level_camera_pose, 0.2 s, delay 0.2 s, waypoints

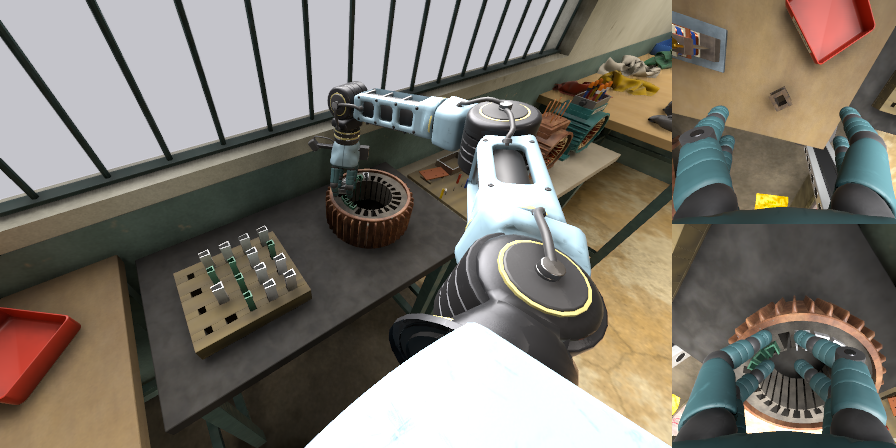R 22 465 573, -2 100 -8, 20 9 98, 22, tips 19 -20 131, 19 18 131, -19 19 131, -19 -19 131. L -539 303 -2, 0 100 0, 66 0 75, 112, tips 19 66 131, 19 -66 131, -19 -66 131, -19 66 131. Base. Head -49 46. Camera 591, 0 72 69, 100 0 0
R506616393498600492520509598022t500500500i500500500m500500500r500500500 L365576250500600500566500575112t500500500i500500500m500500500r500500500 B500500500 E500500

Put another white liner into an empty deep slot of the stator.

R503609390498600492536508593024t500500499i500502501 E501500
